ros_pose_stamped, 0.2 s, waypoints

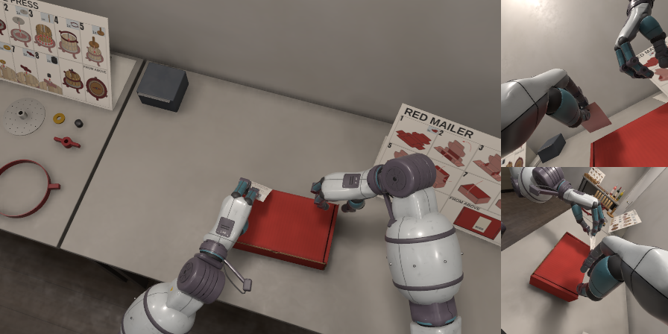R 750 -150 998, 0 1 -100, -8 100 1, 28, tips 22 34 153, 30 82 155, 6 82 154. L 705 56 994, 76 -2 -65, -65 -1 -76, 0, tips 22 -49 152, 30 -65 154, 6 -67 154. Base. Camera 325 -127 2194, 35 16 -92, 35 -94 -3
right_pose: {position: {x: 0.7495, y: -0.1496, z: 0.9985}, orientation: {x: 0.042, y: -0.999, z: -0.003, w: 0.001}}
right_gripper: {position: 0.0277}
right_thumb: {thumb_x: 0.0216, thumb_y: 0.0339, thumb_z: 0.1530}
right_index: {index_x: 0.0295, index_y: 0.0822, index_z: 0.1546}
right_middle: {middle_x: 0.0061, middle_y: 0.0817, middle_z: 0.1542}
left_pose: {position: {x: 0.7047, y: 0.0556, z: 0.9945}, orientation: {x: -0.642, y: 0.642, z: -0.303, w: 0.288}}
left_gripper: {position: 0.0000}
left_thumb: {thumb_x: 0.0218, thumb_y: -0.0493, thumb_z: 0.1522}
left_index: {index_x: 0.0296, index_y: -0.0652, index_z: 0.1541}
left_middle: {middle_x: 0.0062, middle_y: -0.0672, middle_z: 0.1537}
base: {forward: 0.0000, left: 0.0000, turn_left: 0.000}

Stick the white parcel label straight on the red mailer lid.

right_pose: {position: {x: 0.7494, y: -0.1446, z: 0.9950}, orientation: {x: 0.042, y: -0.999, z: -0.003, w: 0.001}}
right_gripper: {position: 0.0276}
right_thumb: {thumb_x: 0.0214, thumb_y: 0.0337, thumb_z: 0.1529}
right_index: {index_x: 0.0295, index_y: 0.0825, index_z: 0.1544}
right_middle: {middle_x: 0.0061, middle_y: 0.0821, middle_z: 0.1540}
left_pose: {position: {x: 0.6865, y: 0.0039, z: 0.9925}, orientation: {x: -0.651, y: 0.610, z: -0.321, w: 0.319}}
left_thumb: {thumb_x: 0.0229, thumb_y: -0.0554, thumb_z: 0.1501}
left_index: {index_x: 0.0290, index_y: -0.0588, index_z: 0.1516}
left_middle: {middle_x: 0.0065, middle_y: -0.0652, middle_z: 0.1524}
base: {forward: -0.0001, left: 0.0000, turn_left: 0.000}
